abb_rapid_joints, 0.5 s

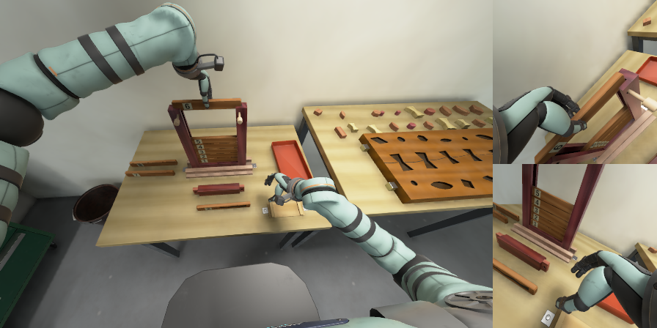R joints 15 37 -28 134 47 -91 87, 400 -125 837, 1 39 -92, 100 -3 0, 49, tips 13 8 104, 18 70 106, 3 70 106. L joints 99 42 -67 80 102 -96 87, 601 55 1056, -15 -4 -99, -99 7 15, 7, tips 13 -30 105, 19 -50 104, 3 -49 102. Torso joints 228. Base. Camera 147 -10 1344, 59 -8 -80, -11 -99 2
T_ROB_R: MoveAbsJ [14.9,37.2,-27.7,133.8,47.4,-90.5,87.4], vmax, fine, tool0;
T_ROB_R: g_MoveTo 49.3;
T_ROB_R: Set_thumb [13.0,8.3,104.5];
T_ROB_R: Set_index [18.0,70.0,105.6];
T_ROB_R: Set_middle [3.4,70.5,105.6];
T_ROB_L: MoveAbsJ [98.5,41.5,-66.9,80.4,102.3,-96.3,86.7], vmax, fine, tool0;
T_ROB_L: g_MoveTo 7.0;
T_ROB_L: Set_thumb [13.1,-30.2,104.8];
T_ROB_L: Set_index [18.7,-50.1,104.2];
T_ROB_L: Set_middle [2.9,-49.4,102.0];
Set_torso [228.3];
Set_base [0.0,0.0,0.0];

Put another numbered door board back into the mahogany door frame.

T_ROB_R: g_MoveTo 49.2;
T_ROB_R: Set_thumb [13.1,8.2,104.4];
T_ROB_R: Set_index [18.0,70.4,105.7];
T_ROB_R: Set_middle [3.4,70.3,105.7];
T_ROB_L: MoveAbsJ [93.9,41.2,-68.3,83.5,94.7,-91.6,88.4], vmax, fine, tool0;
T_ROB_L: g_MoveTo 0.0;
T_ROB_L: Set_thumb [12.8,-42.5,100.6];
T_ROB_L: Set_index [18.1,-43.8,102.1];
T_ROB_L: Set_middle [3.4,-44.3,99.4];
